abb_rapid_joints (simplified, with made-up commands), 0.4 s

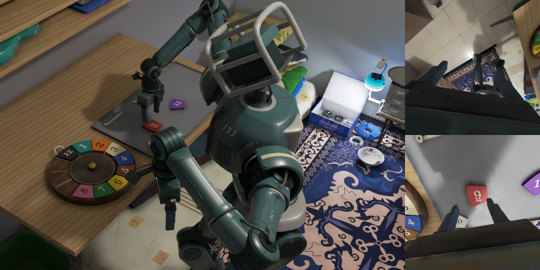R joints 20 109 -57 120 -90 51 61, 258 -477 79, 0 0 -100, -69 -72 0, 64. L joints 122 63 -85 118 -60 111 -118, 329 260 387, 0 0 -100, 0 -100 0, 110. Torso joints 375. Base. Camera 495 1154 1412, -20 -73 -65, -98 21 6
T_ROB_R: MoveAbsJ [20.4,109.4,-56.9,119.9,-90.4,50.7,60.9], v10, fine, tool0;
T_ROB_R: g_MoveTo 63.7;
T_ROB_L: MoveAbsJ [122.4,62.7,-85.5,118.3,-59.5,111.1,-118.0], v10, fine, tool0;
T_ROB_L: g_MoveTo 110.0;
Set_torso [375.4];
Set_base [0.0,0.0,0.0];

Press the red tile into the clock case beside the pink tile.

T_ROB_R: MoveAbsJ [18.4,106.7,-60.5,116.7,-93.5,46.3,61.2], v100, fine, tool0;
T_ROB_L: MoveAbsJ [122.4,62.7,-85.4,118.3,-59.5,111.1,-118.0], v10, fine, tool0;
Set_base [0.0,-0.1,0.0];
